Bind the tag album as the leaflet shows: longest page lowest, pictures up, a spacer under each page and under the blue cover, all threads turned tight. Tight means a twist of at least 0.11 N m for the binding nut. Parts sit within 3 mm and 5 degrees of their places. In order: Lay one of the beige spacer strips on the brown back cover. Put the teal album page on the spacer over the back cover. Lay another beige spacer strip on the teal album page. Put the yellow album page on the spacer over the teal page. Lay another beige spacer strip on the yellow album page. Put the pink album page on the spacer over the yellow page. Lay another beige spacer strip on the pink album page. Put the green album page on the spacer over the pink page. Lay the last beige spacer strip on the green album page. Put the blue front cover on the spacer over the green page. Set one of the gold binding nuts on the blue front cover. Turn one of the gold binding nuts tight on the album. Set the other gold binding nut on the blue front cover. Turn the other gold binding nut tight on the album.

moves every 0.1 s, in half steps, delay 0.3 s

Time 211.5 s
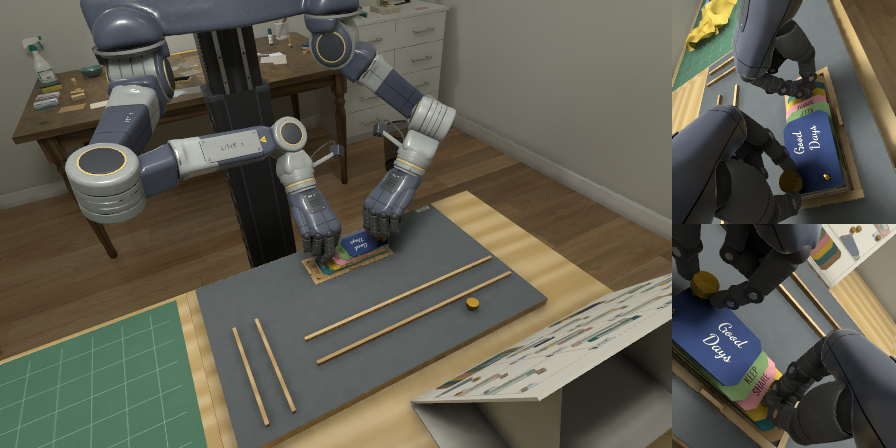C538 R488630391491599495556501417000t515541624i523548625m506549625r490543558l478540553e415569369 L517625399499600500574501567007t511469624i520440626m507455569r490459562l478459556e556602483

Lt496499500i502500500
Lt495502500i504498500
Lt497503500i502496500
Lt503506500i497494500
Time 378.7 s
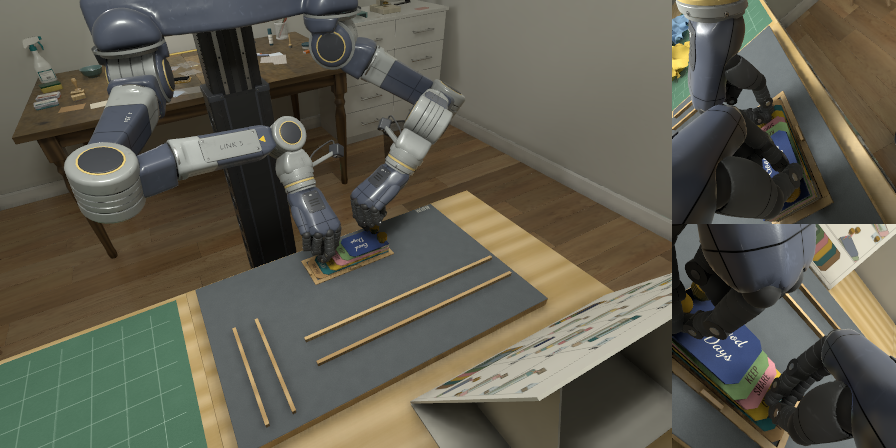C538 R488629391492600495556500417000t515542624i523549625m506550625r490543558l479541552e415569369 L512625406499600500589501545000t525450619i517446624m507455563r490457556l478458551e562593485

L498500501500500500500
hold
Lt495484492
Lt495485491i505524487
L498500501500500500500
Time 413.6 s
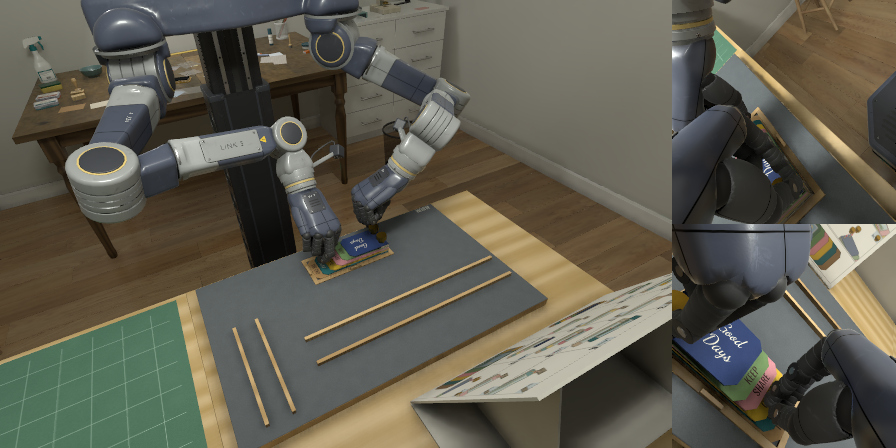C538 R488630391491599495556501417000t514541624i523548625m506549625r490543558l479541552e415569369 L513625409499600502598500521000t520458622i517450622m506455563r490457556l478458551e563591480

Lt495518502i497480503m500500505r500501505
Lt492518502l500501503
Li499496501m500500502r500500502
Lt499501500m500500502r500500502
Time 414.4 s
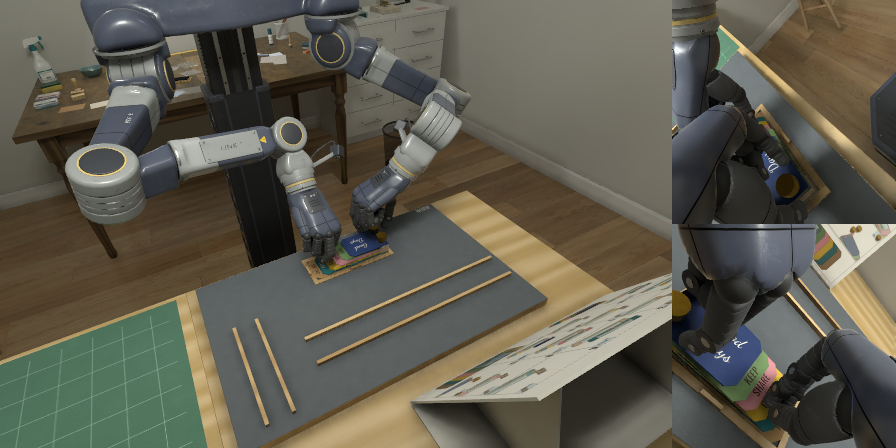C538 R488630391491599495556501417000t514541624i523547625m506549625r490543558l479541552e415569369 L513625407500600501597500523022t514479624i514428626m506456571r490459564l478461559e563591479

L502498499497430499500m500500502
L498498501500460500500
hold
hold
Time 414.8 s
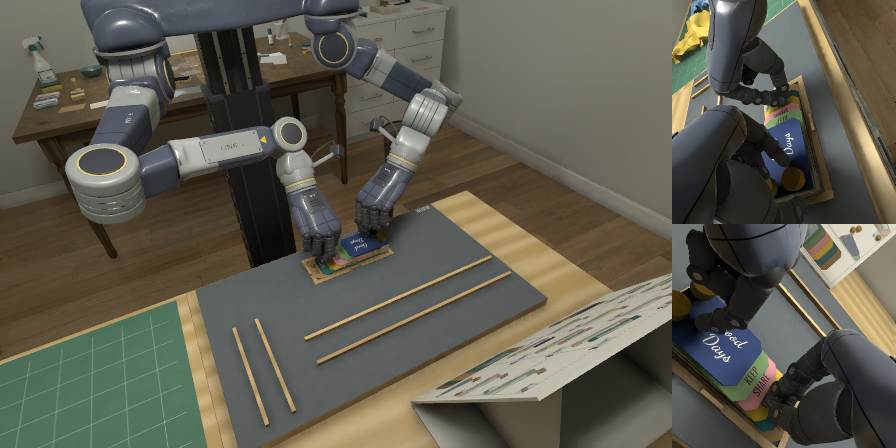C538 R488630391491599495556501417000t514541624i523548625m506549625r490543558l479541552e415569369 L515625406501600499574500567018t515476624i515429626m507456573r490460566l478461559e561595489

hold
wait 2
L498502501
hold
hold
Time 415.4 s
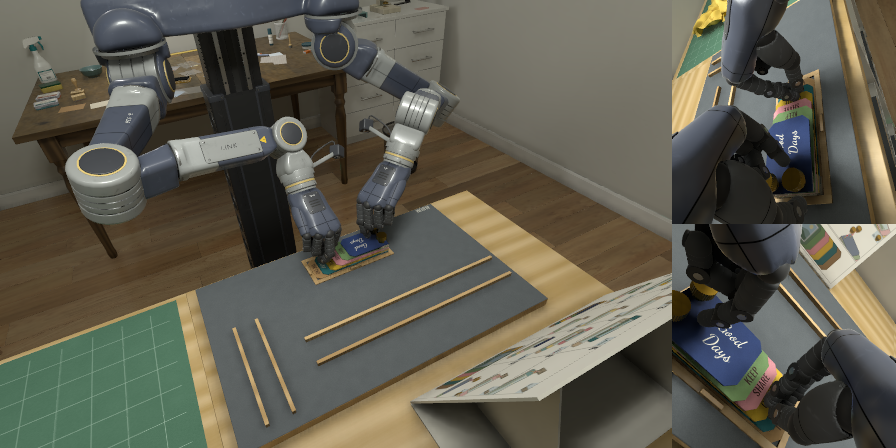C538 R488630391491599495556501417000t514541624i523548625m506549625r490543558l479541552e415569369 L514625406500600500566500575018t515476624i515429626m507456575r490460566l478461559e560596492

L498498501i500502500
L497498502t500496500i500506500
hold
Li500506500
Lt500497501i501506500
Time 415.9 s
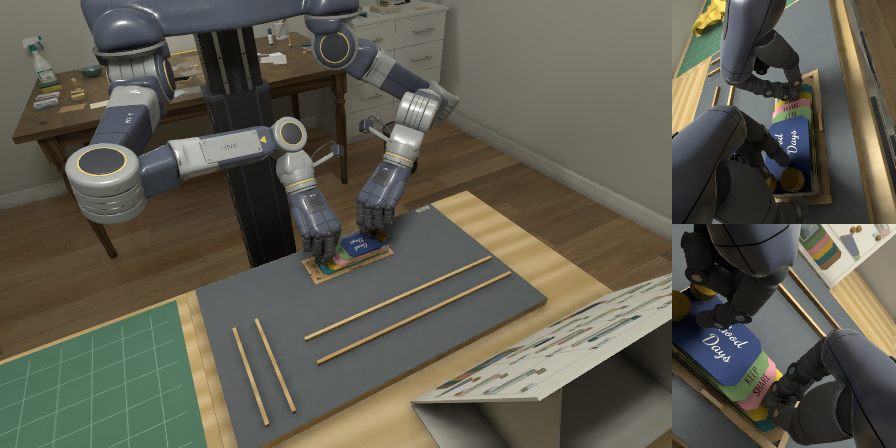C538 R488630391491599495556501417000t514541624i523548625m506549625r490543558l479541552e415569369 L514625406500600500567500575018t515476624i515430626m507456575r490460566l478461559e560596492

Lt500497501i501506500
Lt500496500i500501500
Lt500494499i500501499
L498500501500508500500t500492498i501510497m500500499
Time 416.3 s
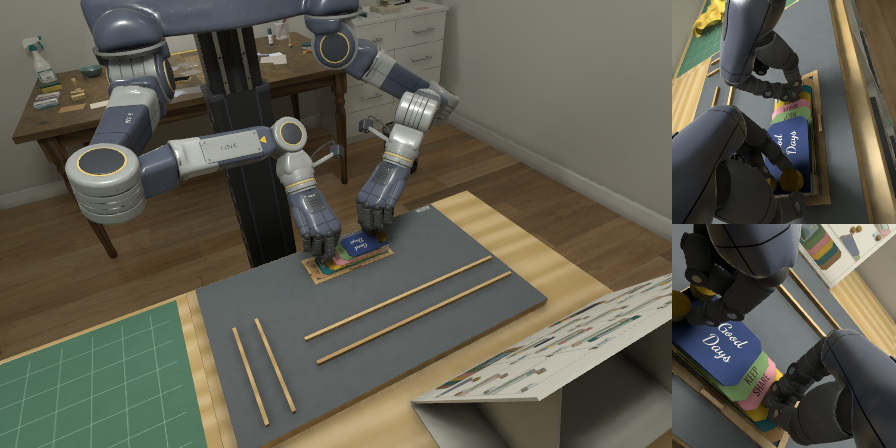C538 R488630391491599495556501417000t514541624i523548625m506549625r490543558l479541552e415569369 L514625406500600500567500575010t515471625i515437626m507456575r490460566l478461559e560596492

L497498499500516500500t502481494i504523492m500500497r500499498l501499498
L497498499500522500500t503470488i506533485r500500497
L498500501500526500500t503467485i506533483m500500497l501499497
L498498501500530500500t502474490i504527489m500500497r500500497
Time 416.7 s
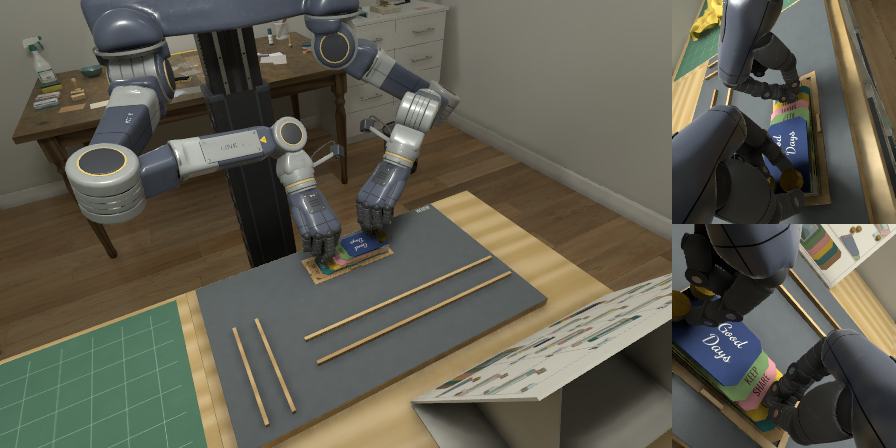C538 R488630391491599495556501417000t514541624i523548625m506549625r490543558l479541552e415569369 L514625406500600499570500572007t515469625i515438626m507456574r490460566l478461559e560596492

L498498501500534500500i505528488m500500497r500500497l500500498
L497498502500536500500t501471488i506531486m500500497r500500497l500500498
L497498502502532499500t500468486i507534483m500500497r500500497l500500498e509482472
L497498502502520499500m500500497l500499498
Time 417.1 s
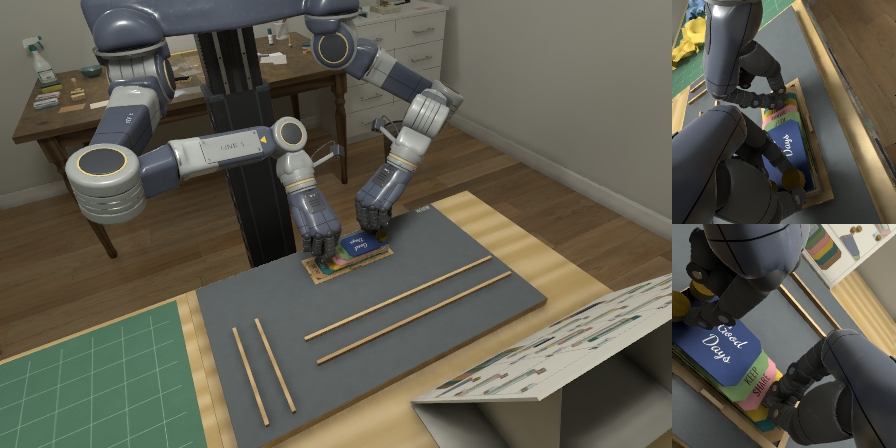C538 R488630391491599495556501417000t514541624i523547625m506549625r490543558l479541552e415569369 L514625406500600499583500556006t518468625i515439626m507456570r490460562l479460556e562594488

Lt498468486m500500497r500499497l500499498
L498498501t497468486m500500497l500499498
hold
L498498501500502500500m500499498r499499499l500499499
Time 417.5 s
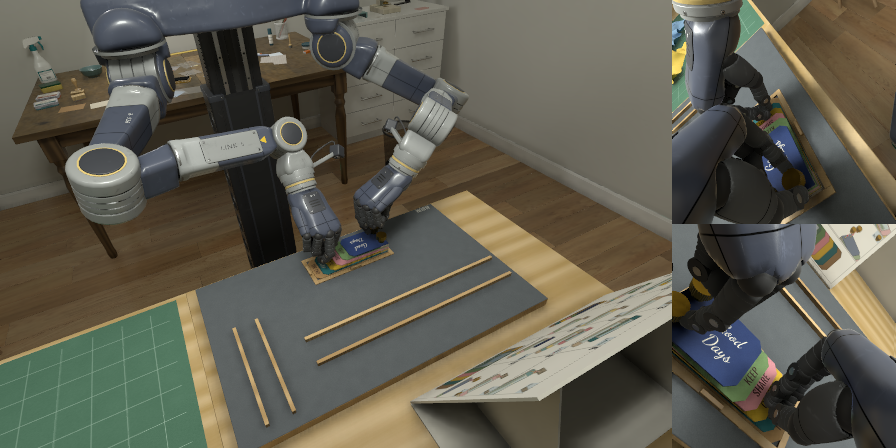C538 R488630391491599495556501417000t514541624i523547625m506549625r490543558l479541552e415569369 L514625406501600500592500540006t520468625i515440626m507456566r491460559l479459553e563592484

L498498501500510500500
L498500501500518500500
Lt496468486r500498499
L498498501
L498498501500502500500
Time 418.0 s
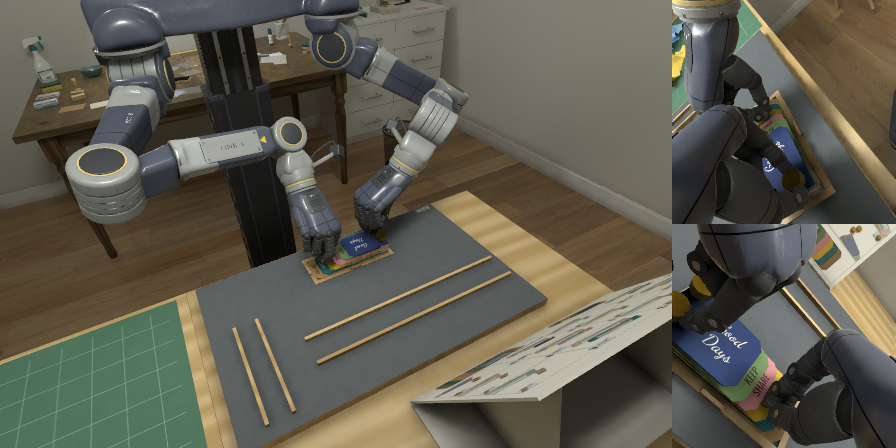C538 R488630391491599495556501417000t514541624i523547625m506549625r490543558l479541552e415569369 L514625406500600500593500537006t520469625i515440626m507455563r490458556l478458551e563592483

Lt495469486
hold
L498498501502502499500t494468486
L498498501502510499500
L498498501500518500500
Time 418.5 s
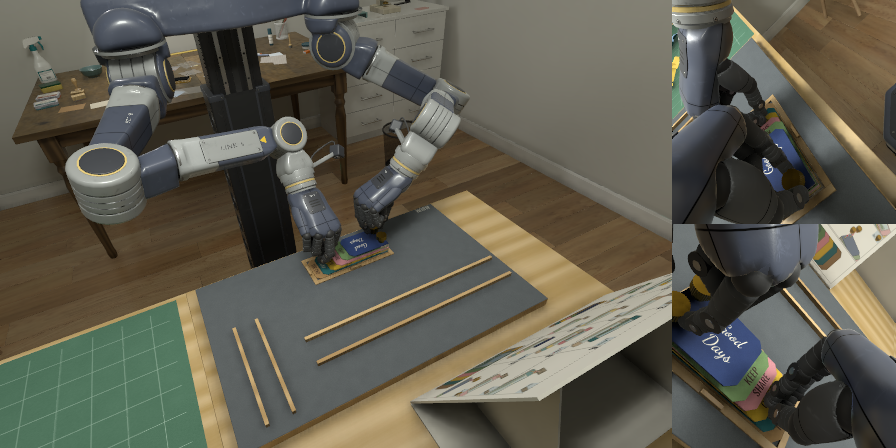C538 R488630391491599495556501417000t514541624i523547625m506549625r490543558l479541552e415569369 L514625406500600499595500532006t520468625i515440626m507455563r490457556l478458551e563591482

L498498501500514500500
Lt493469485i507534482
hold
hold
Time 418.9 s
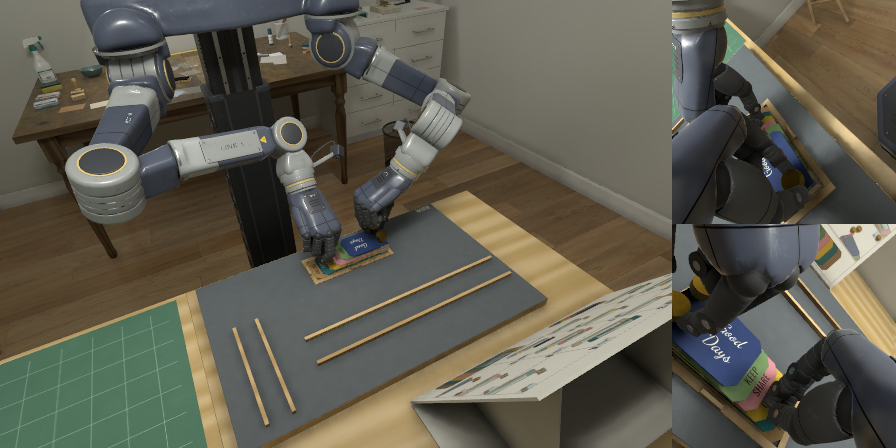C538 R488630391491599495556501417000t514541624i523547625m506549625r490543558l479541552e415569369 L514625406500600500597500524006t520468625i515440626m507455563r490457556l478458551e563591480

Lt492469486
hold
hold
hold
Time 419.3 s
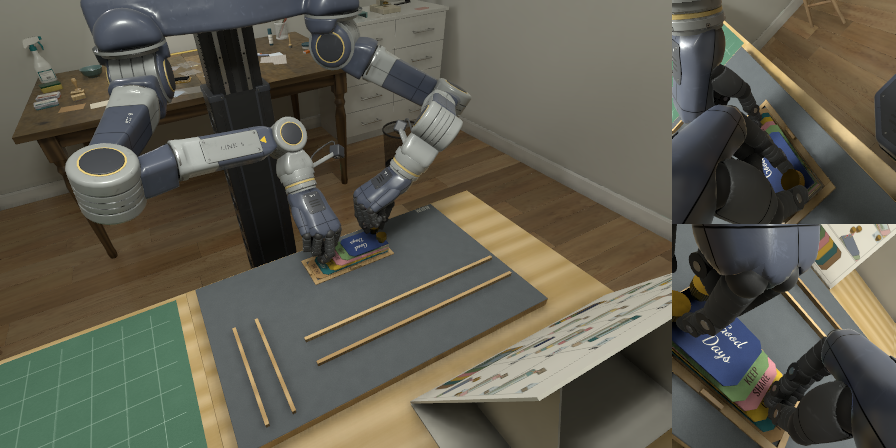C538 R488630391491599495556501417000t514541624i523547625m506549625r490543558l479541552e415569369 L514625406500600500597500524006t520468624i515440626m507455563r490457556l478458551e563591479

L498496501500512500500
L498496501500520500500t492469486
L499498498500514500500
L500498496
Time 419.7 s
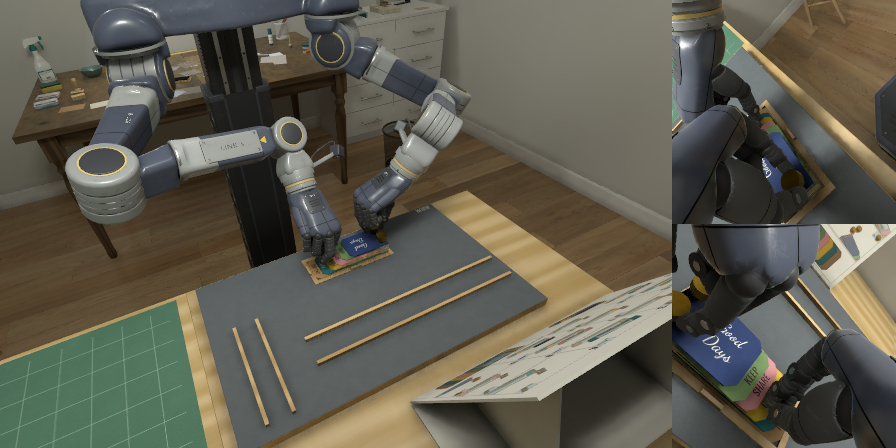C538 R488630391491599495556501417000t514541624i523547625m506549625r490543558l479541552e415569369 L514625406500600500597500523006t519469624i515440626m507455563r490457556l478458551e563591479

L500496496499502498500
hold
hold
L500498496499510498500
